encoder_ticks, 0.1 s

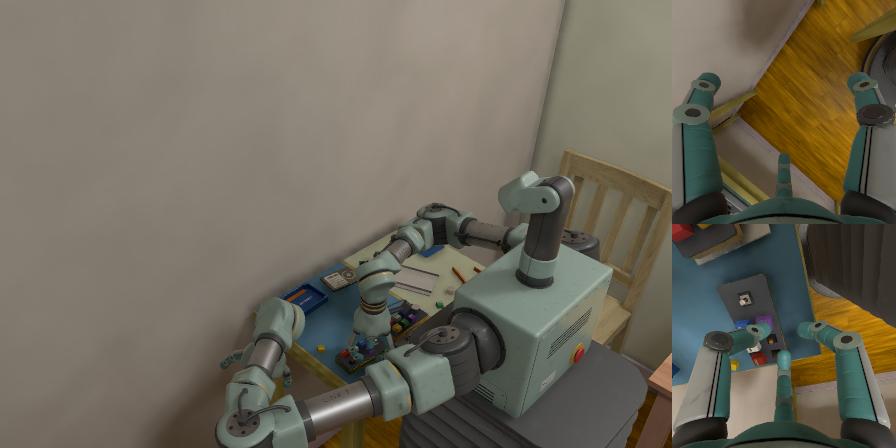R joints 76 4 -91 110 -143 116 116, 357 60 48, 2 -2 -100, -66 75 -3, 36, tips 0 -26 148, 22 13 147, -22 13 147. L joints 70 73 -74 131 -149 107 -87, 418 369 104, 29 12 -95, -32 -92 -21, 142, tips 0 82 147, 71 -41 147, -71 -41 147. Torso joints 342. Base. Camera -405 955 1211, 58 -59 -56, -70 -72 2
2918,2092,1015,3296,424,3367,3363,36,0,-26,148,22,13,147,-22,13,147,2844,2876,1209,3536,358,3261,1056,142,0,82,147,71,-41,147,-71,-41,147,342,0,0,2048

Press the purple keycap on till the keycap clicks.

2926,2131,1043,3338,439,3371,3371,37,0,-28,149,22,13,147,-22,13,147,2846,2876,1209,3542,356,3266,1058,142,0,82,147,71,-41,147,-71,-41,147,342,0,0,2048
